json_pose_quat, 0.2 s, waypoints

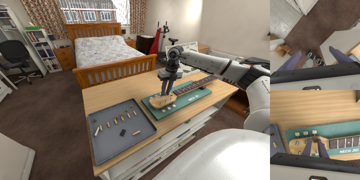R 434 -471 64, 0 0 -100, -35 -94 0, 25. L 439 322 202, -1 0 -100, 74 -68 0, 128. Base. Camera 143 -47 467, 66 -42 -62, -54 -84 0
{"right": {"position": [0.434, -0.471, 0.064], "rotation": [0.001, -0.984, 0.177, 0.001], "gripper": 0.025}, "left": {"position": [0.439, 0.322, 0.202], "rotation": [0.001, -0.915, -0.403, 0.002], "gripper": 0.128}, "base": [0.000, 0.000, 0.000]}

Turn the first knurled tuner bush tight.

{"right": {"rotation": [0.000, -0.997, -0.079, -0.002]}}
